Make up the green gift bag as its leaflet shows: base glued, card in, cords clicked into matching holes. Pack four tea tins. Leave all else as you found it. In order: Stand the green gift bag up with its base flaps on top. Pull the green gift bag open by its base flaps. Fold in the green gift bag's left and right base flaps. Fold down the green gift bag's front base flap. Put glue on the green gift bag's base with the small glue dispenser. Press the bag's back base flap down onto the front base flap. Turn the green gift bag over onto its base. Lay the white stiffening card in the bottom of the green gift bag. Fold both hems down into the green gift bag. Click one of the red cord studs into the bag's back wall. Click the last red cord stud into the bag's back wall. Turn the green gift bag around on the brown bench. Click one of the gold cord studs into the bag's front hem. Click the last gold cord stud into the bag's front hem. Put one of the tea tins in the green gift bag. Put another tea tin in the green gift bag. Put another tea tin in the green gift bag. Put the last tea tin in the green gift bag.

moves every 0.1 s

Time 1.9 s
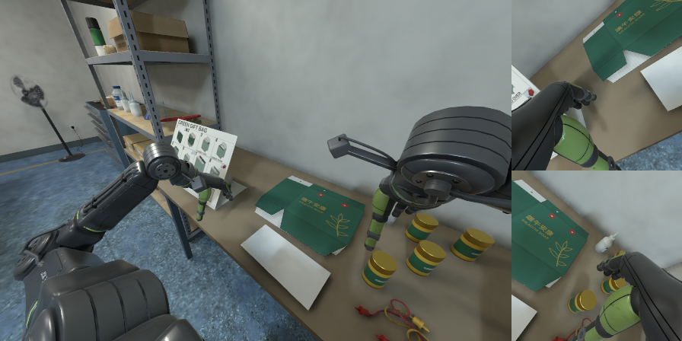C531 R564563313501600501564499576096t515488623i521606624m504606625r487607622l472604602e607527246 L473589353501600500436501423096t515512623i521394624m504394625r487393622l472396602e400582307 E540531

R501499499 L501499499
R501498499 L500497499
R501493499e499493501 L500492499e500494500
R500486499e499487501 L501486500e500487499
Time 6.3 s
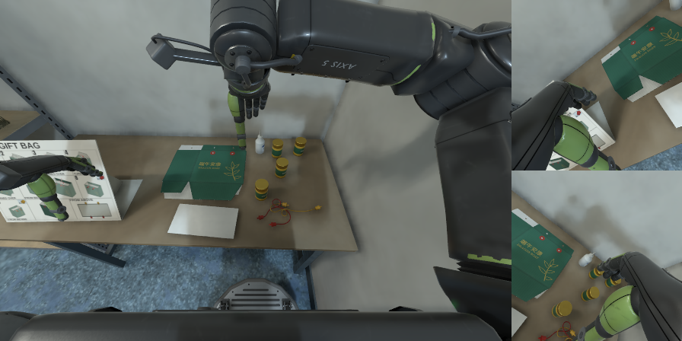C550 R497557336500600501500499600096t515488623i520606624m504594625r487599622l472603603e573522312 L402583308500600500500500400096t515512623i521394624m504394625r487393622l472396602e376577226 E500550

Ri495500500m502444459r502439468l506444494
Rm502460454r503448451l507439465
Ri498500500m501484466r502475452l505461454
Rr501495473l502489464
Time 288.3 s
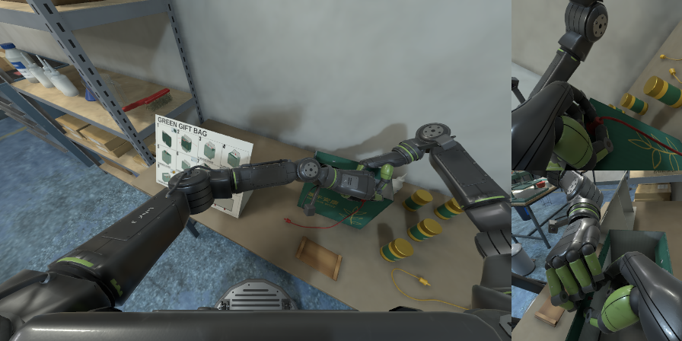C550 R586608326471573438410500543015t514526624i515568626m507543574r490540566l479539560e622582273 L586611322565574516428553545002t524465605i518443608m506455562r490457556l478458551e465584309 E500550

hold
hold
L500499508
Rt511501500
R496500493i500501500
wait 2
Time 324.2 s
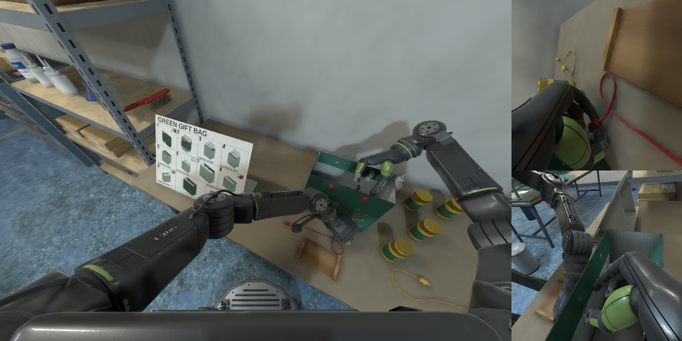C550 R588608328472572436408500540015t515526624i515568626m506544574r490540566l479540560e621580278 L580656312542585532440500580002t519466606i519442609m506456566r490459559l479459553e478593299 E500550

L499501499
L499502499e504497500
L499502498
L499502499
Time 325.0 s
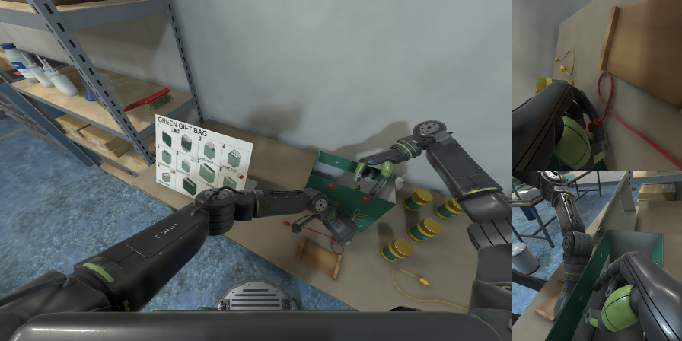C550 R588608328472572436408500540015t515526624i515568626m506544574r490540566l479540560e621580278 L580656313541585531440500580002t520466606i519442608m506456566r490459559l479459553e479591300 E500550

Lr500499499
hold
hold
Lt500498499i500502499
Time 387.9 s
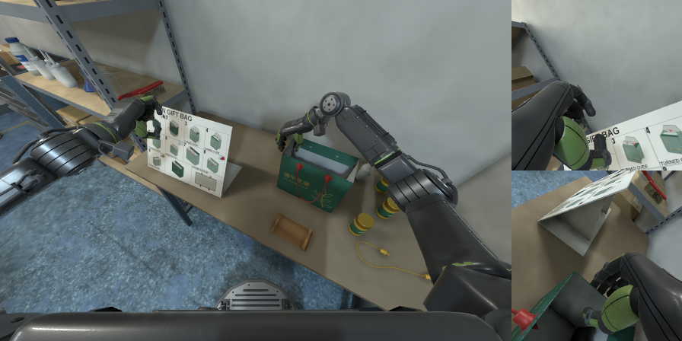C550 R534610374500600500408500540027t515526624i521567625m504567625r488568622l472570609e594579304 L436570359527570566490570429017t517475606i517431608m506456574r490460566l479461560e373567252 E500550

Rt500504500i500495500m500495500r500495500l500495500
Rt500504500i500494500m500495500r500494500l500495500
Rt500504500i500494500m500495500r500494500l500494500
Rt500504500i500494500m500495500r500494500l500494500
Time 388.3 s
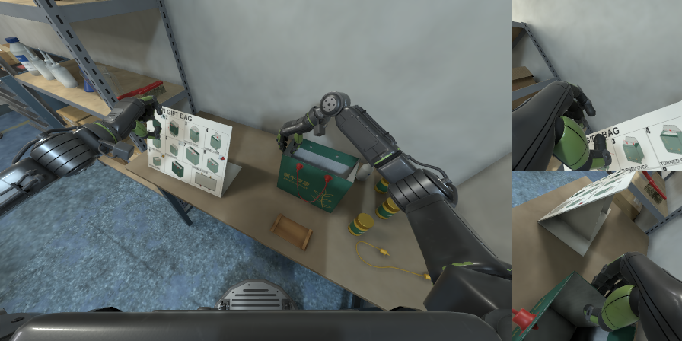C550 R534610374500600500408500540016t515530624i521561626m504561625r488561622l472564609e594579304 L436569359527570566490570429017t517475606i517431608m506456574r490460566l479461560e373567252 E500550

Rt500504500i500494500m500495500r500494500l500494500
Rt500504500i500494500m500495500r500494500l500494500
Rt500505500i500494500m500495500r500494500l500494500
Rt500505500i500498499m500495500r500495500l500495500
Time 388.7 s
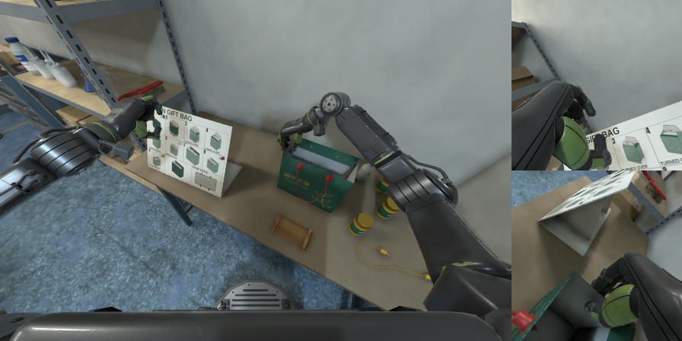C550 R534609374500600500408500540005t515535624i521554626m504555626r488554622l472556609e594579304 L436569359527570566490570429017t517475606i517431608m506456574r490460566l479461560e373567252 E500550

Rt500505500i500500499m500495500
Rt500505500
Rt501511496i499492498m500498498r500495500l501495500
Rt502522490i499485495m500495496
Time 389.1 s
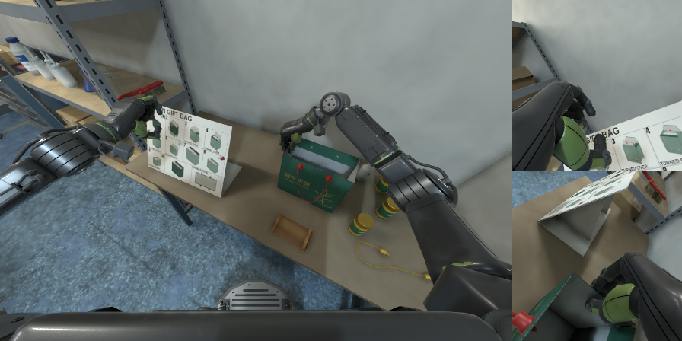C550 R534609374500600500408500540000t515539625i521554625m504551626r488550622l472553610e594579304 L436569359527570566490570429017t517475606i517431608m506456574r490460566l479461560e373567252 E500550

Rt504531483i498480491m500492494
Rt504530484r501494497
Ri497480491m501492496
Rt503530485
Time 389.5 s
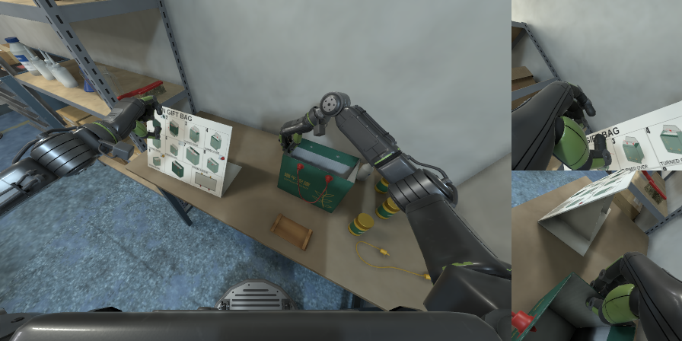C550 R534610374500600500408500540000t516540624i523552625m503550624r487548622l473549609e594579304 L436569359527570566490570429017t517475606i517431608m506456574r490460566l479461560e373567252 E500550

Rm501493497
hold
hold
R501490499499500496500
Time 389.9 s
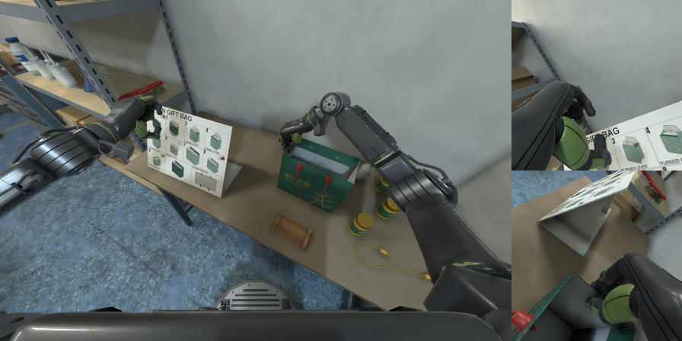C550 R534609374500600500408500540000t516540624i522551626m503550624r487547622l473549609e594579304 L436569359527570566490570429017t517475606i517431608m506456574r490460566l479461560e373567252 E500550

R501480500497500493500
R501478503496503493500
R503482507496507494500t502531484i497480490m502495497r501497498
R507489512498512496500
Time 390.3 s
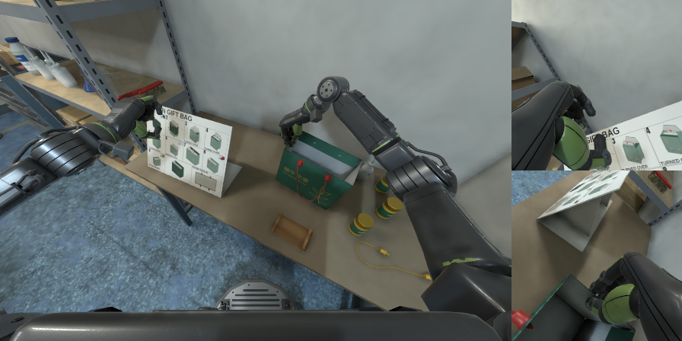C550 R535602376509599494411511544000t516540624i522551626m504549624r487546621l473549609e591572308 L436569359527570566490570429017t517475606i517431608m506456574r490460566l479461560e373567252 E500550

R509495516499516498500
R512498517500518499500
R512498517501518500500m499496498r501498499
R513498516501518500500
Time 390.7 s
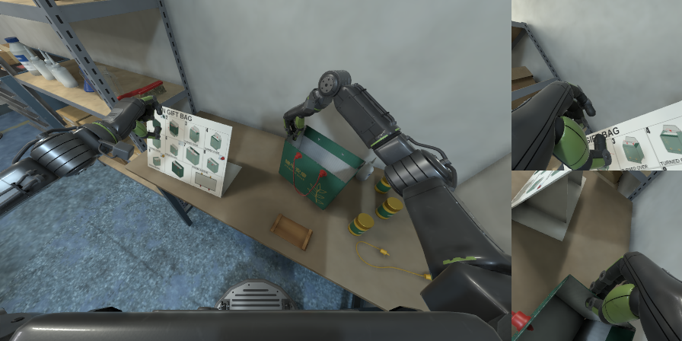C550 R539601383508599491426512566000t516540624i522551626m505549624r488547621l473549609e589570310 L436569359527570566490570429017t517475606i517431608m506456574r490460566l479461560e373567252 E500550

R514498516500519499500
R515499515500519499500
R515499513500518500500
R516498512501518500500
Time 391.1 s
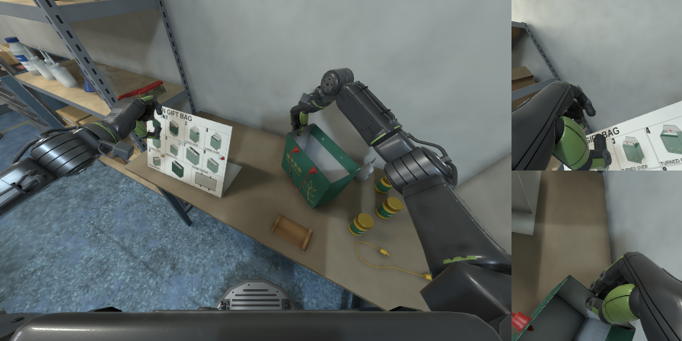C550 R545601390505599489447512584000t516540624i522551626m503549624r488547621l473549609e589569310 L436569359527570566490570429017t517475606i517431608m506456574r490460566l479461560e373567252 E500550

R517498511501519499500
R518499510500519499500
R518499509500519500500
R518499507500518500500
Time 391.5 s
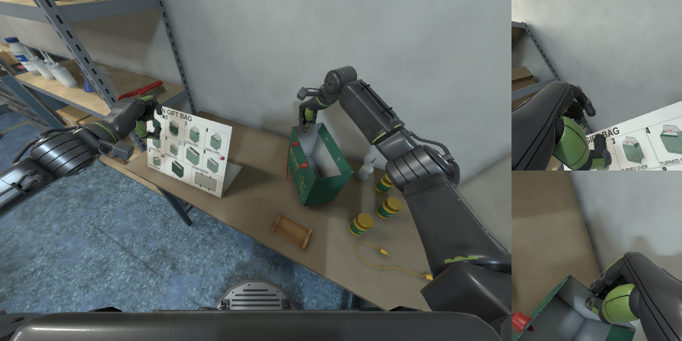C550 R553601395502599488473512596000t516540624i522551626m503549624r488547621l473549609e589568310 L436569359527570566490570429017t517475606i517431608m506456574r490460566l479461560e373567252 E500550

R518499505500518499500e502494500
R518499504500518499500t501531484i497479490m501496499
R519498503500518500500
R519499501500519500500
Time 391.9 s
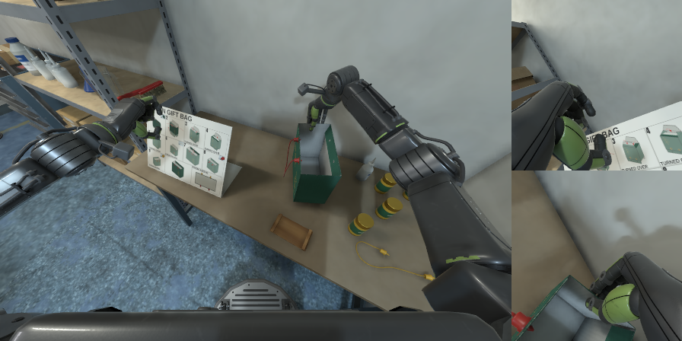C550 R560601398499599488501512599000t516540624i521551626m504550625r488547621l473549609e590566310 L436570359527570566490570429017t517475606i517431608m506456574r490460566l479461560e373567252 E500550

R519498500500519500500
R518499499500518500500
R518499498500518500500
R517499496500518499500
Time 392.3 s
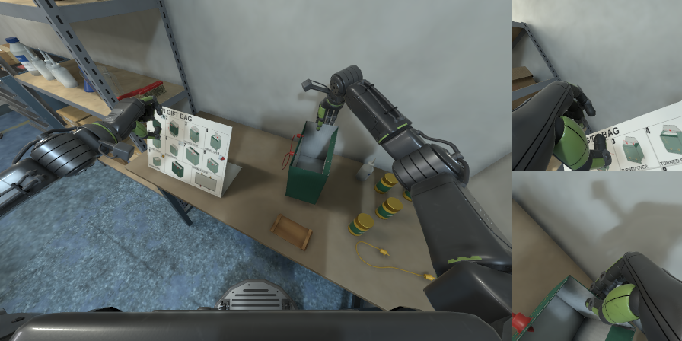C550 R568601398495599490529511595000t516540624i521551626m504550625r488547621l473549609e592566309 L436570359527570566490570429017t517475606i517431608m506456574r490460566l479461560e373567252 E500550

R517498495500518499500
R516498494499519500500
R515499493499519500500
R514498492500518500500
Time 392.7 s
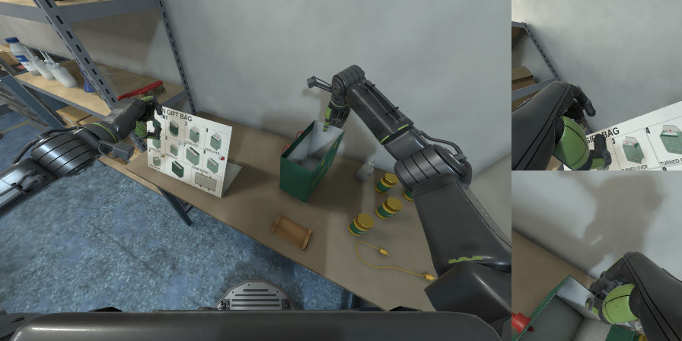C550 R575601396493599491555512583000t516540624i521551626m504550625r488547621l473549609e593566309 L436570359527570566490570429017t517475606i517431608m506456574r490460566l479461560e373567252 E500550

R513499490500518500500
R512499489500518500500
R512499488500518500500t501531484i497478489r500498499
R511498488499518500500e501497500
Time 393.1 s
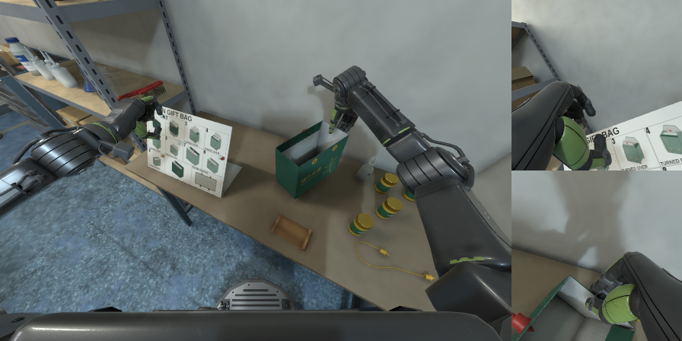C550 R580601392490599495576511565000t516540624i521551626m504550625r488547621l473549609e594567308 L436570359527570566490570429017t517475606i517431608m506456574r490460566l479461560e373567252 E500550

R510499487499518500500
R509498486500519500500
R507499486500518500500
R505499485499518500500
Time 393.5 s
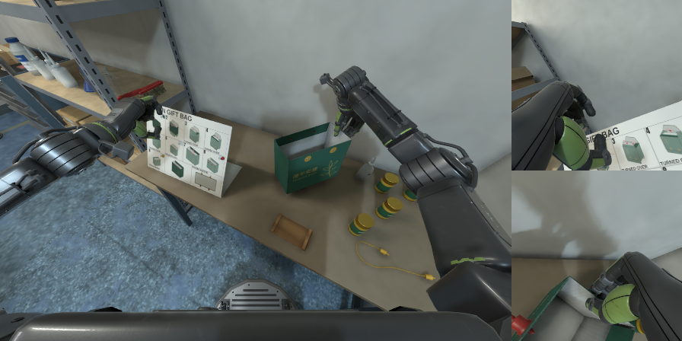C550 R584601387489599497591511541000t516539624i522551626m504550625r488548622l473549609e595567308 L436569359527570566490570429017t517475606i517431608m506456574r490460566l479461560e373567252 E500550

R504499484499519500500
R503499484500518500500
R502499484500518500500
R501498484500519500500e503491500
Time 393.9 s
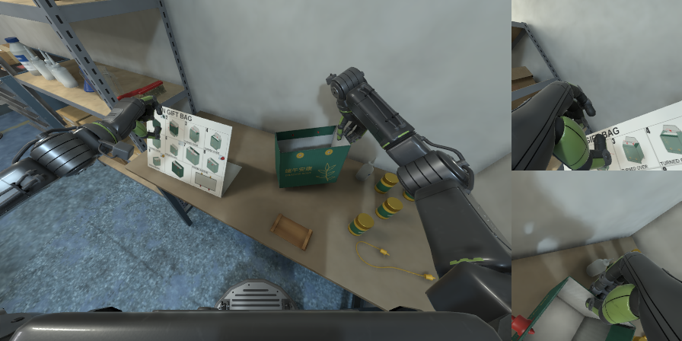C550 R585601380489599501598511514000t516539624i522551626m504550625r488548622l473549609e595569307 L436569359527570566490570429017t517475606i517431608m506456574r490460566l479461560e373567252 E500550

R499498484500518501500e508476502
R499498484500518501500e509471501
R498499484499519500500e505473500
R497499485499519500500e501477501
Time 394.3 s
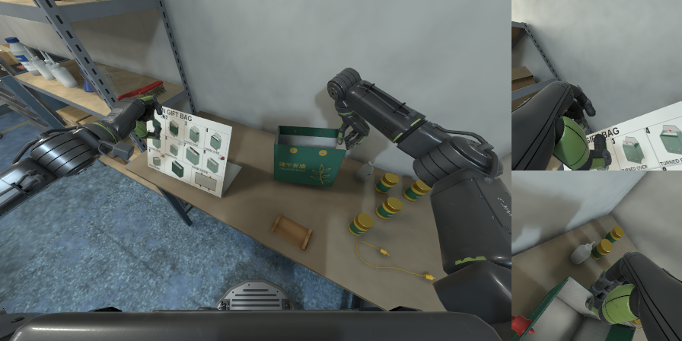C550 R584601374489599504598511486000t516539624i522551626m504550625r488548622l473549609e598558307 L436569359527570566490570429017t517475606i517431608m506456574r490460566l479461560e372567252 E500550

R497501487500518501500i497478488m500497498r501497498e500482501
R498507490500512501500e499490502
R498513492500506500500e501496499
R499515495499503498500e497499501
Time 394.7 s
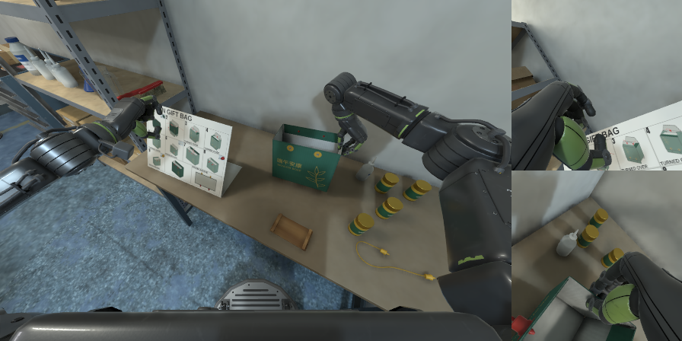C550 R582604370490599506594511467000t515540624i521551625m504550624r488548621l473549609e599553308 L436569359527570566490570429017t517475606i517431608m506456574r490460566l479461560e373567252 E500550

R500512498497501497500e491499505
R499509500496500495500e485498509
R499506500496499493500e484495509
R499503499498499495500
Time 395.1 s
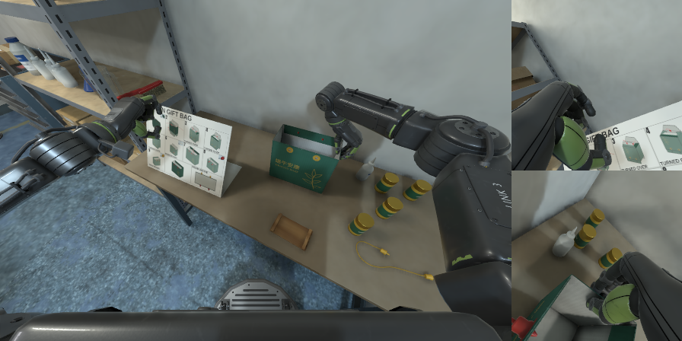C550 R582609369498600501594502466000t515540624i521551625m504550624r488549622l473549609e594552310 L436569359527570566490570429017t517475606i517431608m506456574r490460566l479461560e372567252 E500550

hold
hold
hold
hold
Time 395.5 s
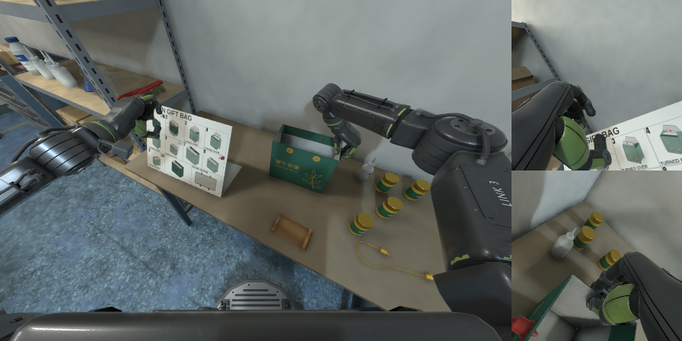C550 R582609369500600501594500466000t515540624i521551625m504550624r488549622l473549609e593551311 L436569359527570566490570429017t517475606i517431608m506456574r490460566l479461560e373567252 E500550

hold
hold
Rt500516494i499488495m500498500r500498499
Rt500499500i500499500m500499500r500499500
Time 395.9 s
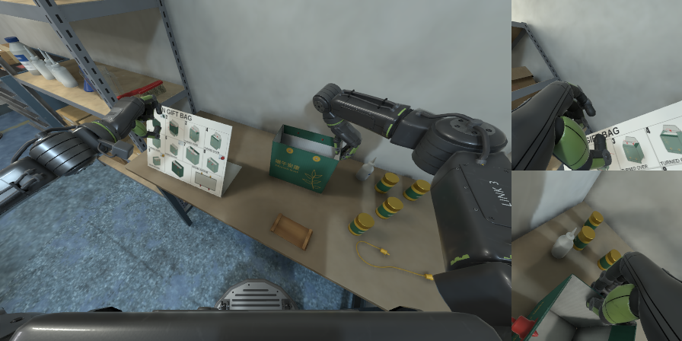C550 R582609369500600501594500466000t515540624i521551625m504550625r488549622l473549609e593551311 L436569359527570566490570429017t517475606i517431608m506456574r490460566l479461560e373567252 E500550

Rt500498500i500502500m500502500r500502500l500502500
Rt500496500i500507501m500505500r500504500l500505500
Rt500491500i500512500m500511500r499517501l500511500
Rt500486500i499513499m500515500r500518501l498518501
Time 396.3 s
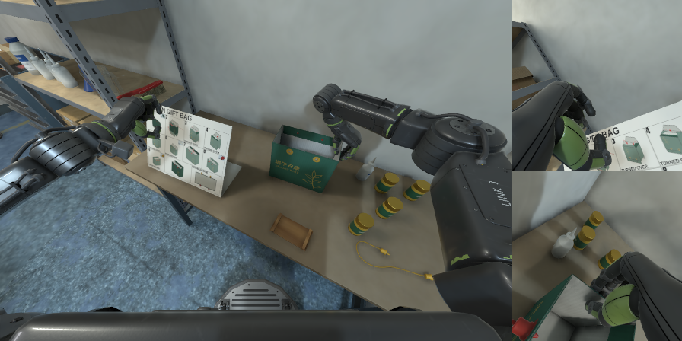C550 R582609369500600501594500466006t515535624i522557626m504556625r487555622l473554609e593552311 L436569359527570566490570429017t517475606i517431608m506456574r490460566l479461560e373567252 E500550

Rt500491500i499511499r500512500l500515500
Ri500506500r501505499l500509500
Rl501504499
hold
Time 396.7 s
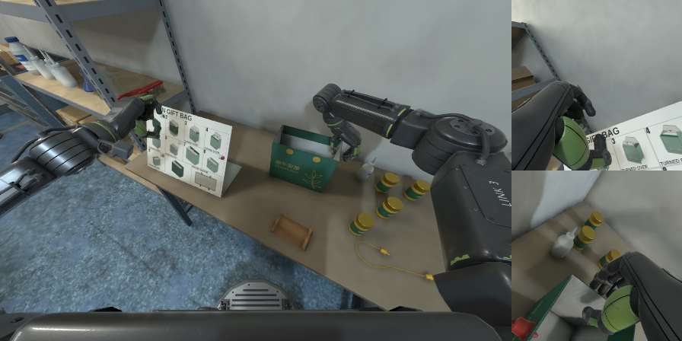C550 R582609369500600501594500467027t515526624i521568626m504567625r488567622l472569609e593552311 L436569359527570566490570430017t517475606i517431608m506456574r490460566l479461560e373567252 E500550

hold
Rl500501500
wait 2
R501485499e498488501
R501470499e497475502
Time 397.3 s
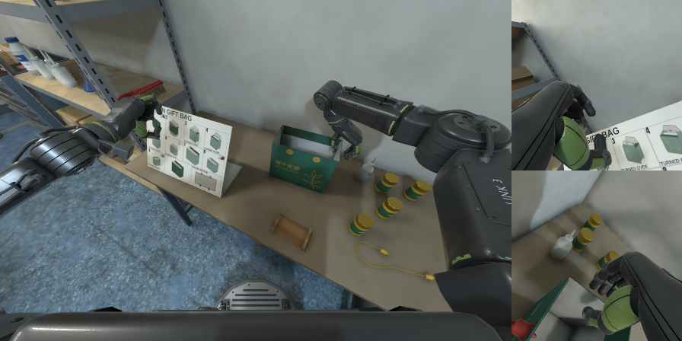C550 R582605369500600501594500466027t515526624i521567626m504567625r488568622l472570609e593550310 L436569359527570566489570430017t517475606i517431608m506456574r490460566l479461560e372567252 E500550

R500464499e496468500
R500468499e494471500
R501480499e495484501
hold
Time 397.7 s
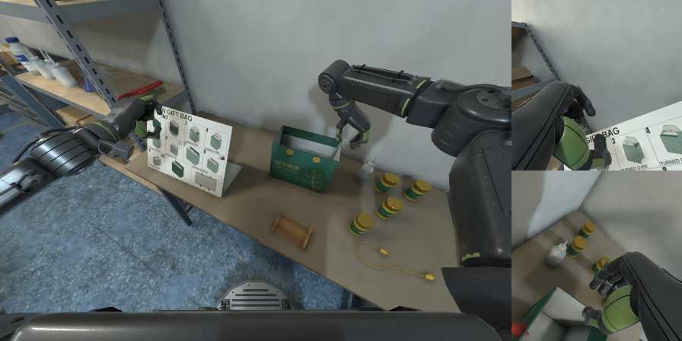C550 R582594370500600501594500467027t515526624i521567626m504567625r488568622l472570609e592538310 L436569359527570566490570430017t517475606i517431608m506456574r490460566l479461560e373567252 E500550

R501499499
hold
R501497498
R501485498e496487500
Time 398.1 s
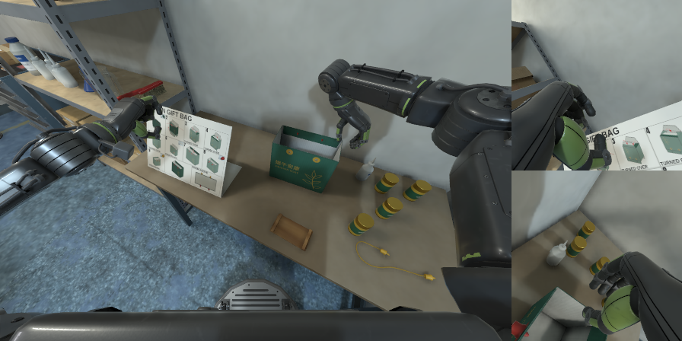C550 R582594369500600500594500467027t515526624i521567626m504567625r488568622l472570609e592538310 L436569359527570566490570429017t517475606i517431608m506456574r490460566l479461560e372567252 E500550

R501471499500501500500e492475498
R500465499e489471498
R500467499e489474497
R501480499e493485498
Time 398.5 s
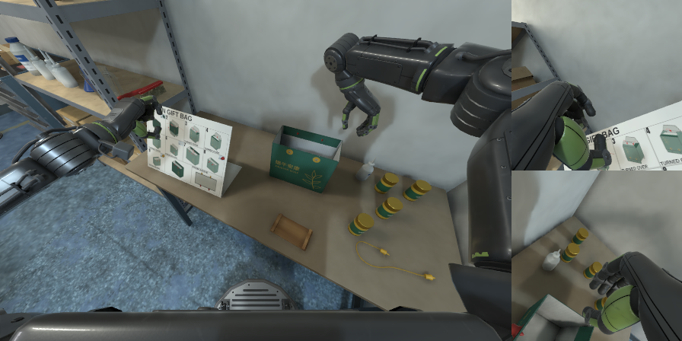C550 R582580370500600501594500466027t515526624i521567626m504567625r488568622l472570609e589527308 L436569359527570566490570430017t517475606i517431608m506456574r490460566l479461560e373567252 E500550

R501493499
hold
hold
hold
Rt499496501i499506501m501496498r500499499
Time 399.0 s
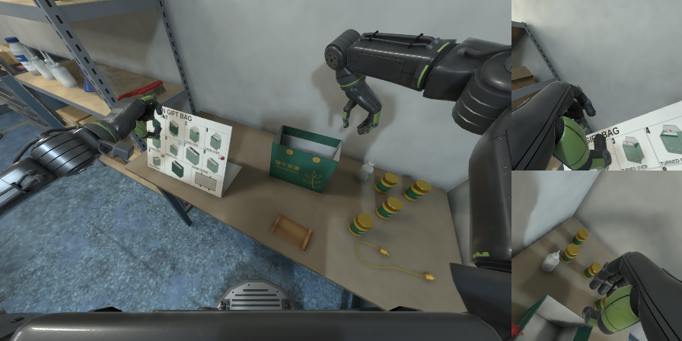C550 R582580370500600501594500466027t515526624i521567626m504567625r488568622l472570609e588525308 L436569359527570566490570429017t517475606i517431608m506456574r490460566l479461560e373567252 E500550

Rt500485502i498518502m501484486r500488493l501495499
Rt500473501i496527500m502477469r501477476l505478488
Rt501469499i495531497m502481457r502474457l507468469
Rt500475497m502492465r502485454l505476458
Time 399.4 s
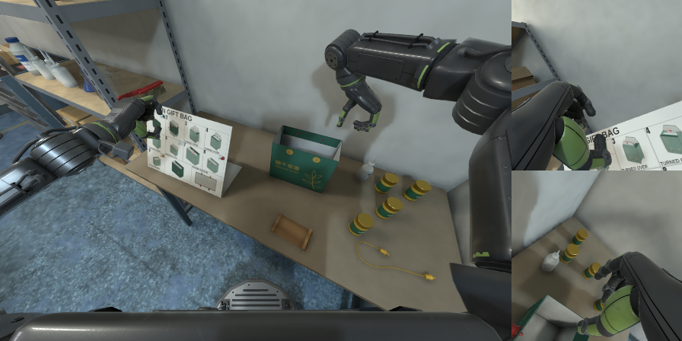C550 R582579370500600501594500466053t515502626i518594627m506544594r489544597l477548597e588525308 L436569359527570566490570429017t517475606i517431608m506456574r490460566l479461560e373567252 E500550

Rm500499484r501496470l501491464
Ri499503499m500500495l500499483
Rm500500497r500501497l500501493
Rr500500498l500501497
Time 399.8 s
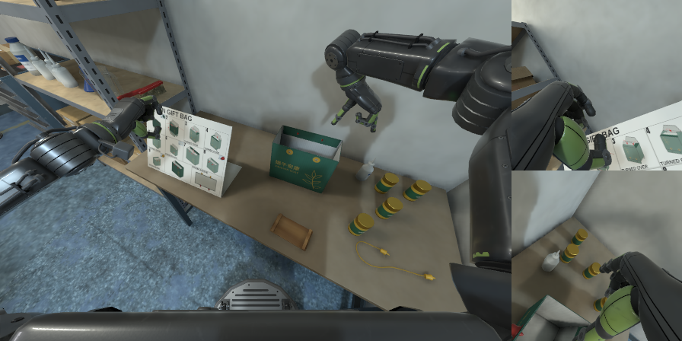C550 R582580370500600501594500466071t515488623i515605624m506543576r490540567l479538562e588525308 L436569359527570566490570429017t517475606i517431608m506456574r490460566l479461560e373567252 E500550

B500502495
B501505486
B502508475
Rl501500500 B504512466
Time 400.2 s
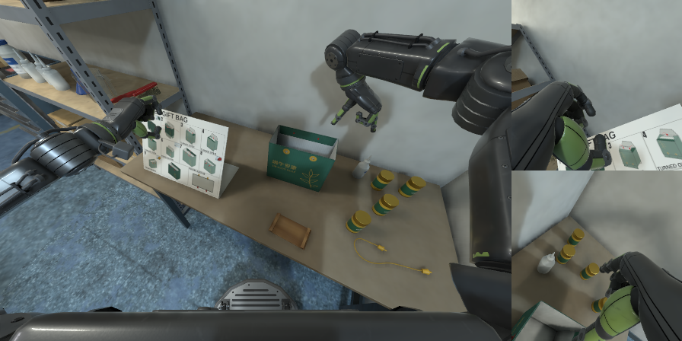C550 R582580370500600501594500466072t515488623i515605624m506543574r490540566l478539560e588525308 L436569359527570566489570430017t517475606i517431608m506456574r490460566l479461560e372567253 E500550

B505515456
B505518448
B505520441
B507522435
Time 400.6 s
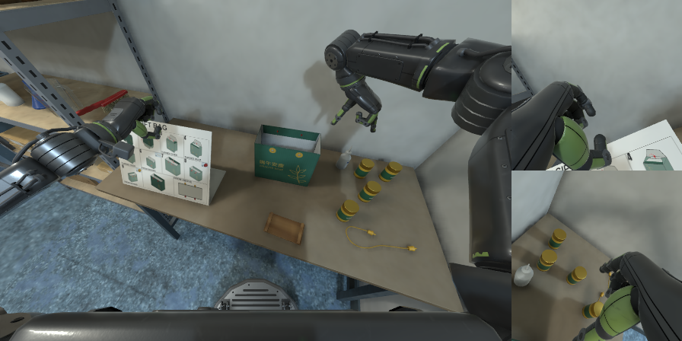C550 R582580370500600500594500466072t515488623i515605624m506543574r490540566l479539560e588525308 L436569359527570566490570429017t517475606i517431608m506456574r490460566l479461560e373567252 E500550

B508523429
B508525425
B508526423
B508527421
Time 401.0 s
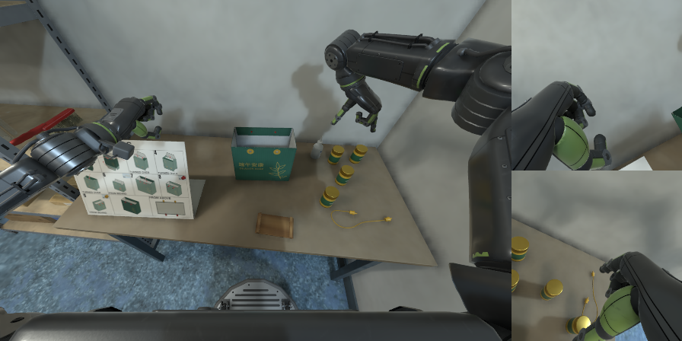C550 R582580370500600501594500466072t515488623i515606624m506543574r490540566l479539560e588525308 L436569359527570566489570429017t517475606i517431608m506456574r490460566l479461560e372567252 E500550

B508526422
B508526423
B508525425
B508523430
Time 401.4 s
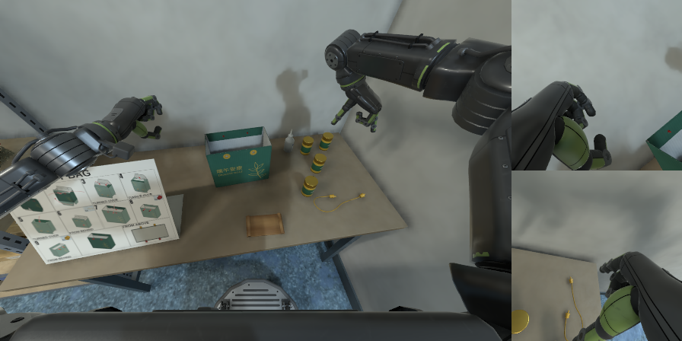C550 R582579370500600501594500466072t515488623i515606624m506543574r490540566l479539560e589525308 L436569359527570566490570429017t517475606i517431608m506456574r490460566l479461560e373567253 E500550

B507522436
B506520441
R501499498 B505517449
B504515456
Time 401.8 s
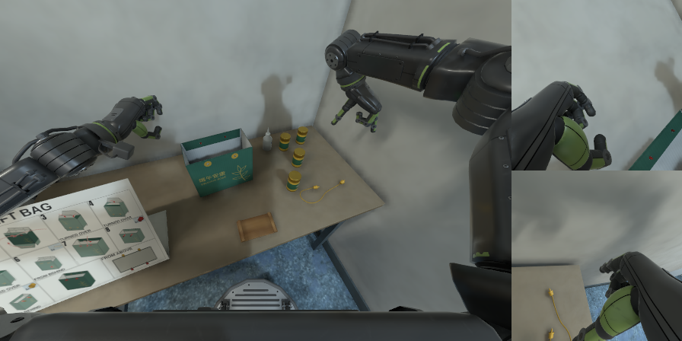C550 R582580369500600501594500466072t515488623i515606624m506543574r490540566l479539560e589525308 L437569359527570566490570429017t517475606i517431608m506456574r490460566l479461560e373567252 E500550

B503511466
B502508476
B501505486
hold
